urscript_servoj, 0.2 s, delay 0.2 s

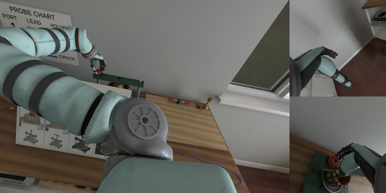R joints 112 27 112 98 -102 -54 37, 327 -655 1005, 0 0 -100, -43 -90 0, 24, tips 4 21 103, 17 59 105, 3 56 104. L joints -15 92 49 125 115 -93 62, 395 397 1072, 0 0 -100, -100 0 0, 81, tips 13 10 103, 18 -89 104, 3 -89 105. Torso joints 210. Base. Head -85 38. Camera 86 -85 1344, -3 -79 -62, -98 -9 17
servoj([1.9550, 0.4725, 1.9484, 1.7024, -1.7878, -0.9510, 0.6443]) # right
rq_move(180) # right
set_thumb([0.004, 0.021, 0.103]) # right
set_index([0.017, 0.059, 0.105]) # right
set_middle([0.003, 0.056, 0.104]) # right
servoj([-0.2662, 1.6016, 0.8585, 2.1842, 2.0017, -1.6211, 1.0760]) # left
rq_move(0) # left
set_thumb([0.013, 0.010, 0.103]) # left
set_index([0.018, -0.089, 0.104]) # left
set_middle([0.003, -0.089, 0.105]) # left
set_torso([0.210])
set_base([0.000, 0.000, 0.0000])
set_head([-1.4829, 0.6628])

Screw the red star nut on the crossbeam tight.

servoj([1.8945, 0.4926, 1.9192, 1.5600, -1.8984, -1.1728, 1.1208]) # right
rq_move(235) # right
set_thumb([0.023, 0.060, 0.083]) # right
set_index([0.017, 0.034, 0.095]) # right
set_middle([0.003, 0.046, 0.100]) # right
servoj([-0.2640, 1.6094, 0.8542, 2.1795, 2.0021, -1.6165, 1.0757]) # left
set_base([0.000, 0.000, 0.0001])
set_head([-1.4817, 0.6627])
